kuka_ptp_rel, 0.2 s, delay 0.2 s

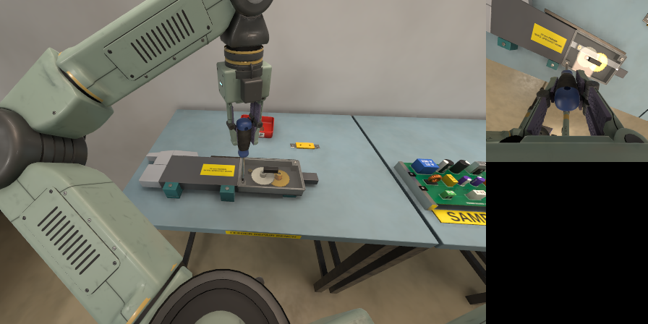R joints -42 113 53 111 53 113 -87, 548 -120 217, 0 0 -100, 6 -100 0, 31. Torso joints 586. Base. Head -17 45. Camera 234 -24 458, 68 -21 -71, -29 -96 0

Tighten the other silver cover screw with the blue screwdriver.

PTP_REL {A1 -0.13, A2 -0.27, A3 0.03, A4 0.35, A5 0.17, A6 -0.30, A7 25.04}
GRIP(0.5)
SET_torso({t1 1.8})
